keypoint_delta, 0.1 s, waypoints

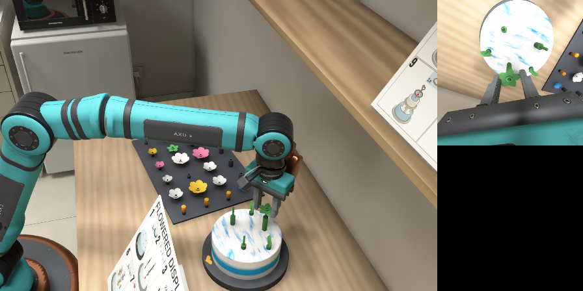R 129 814 804, 0 100 1, -80 0 60, 38. Camera 982, 1 61 79, 100 -1 0

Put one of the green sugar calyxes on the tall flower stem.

R500522500496500503504500497
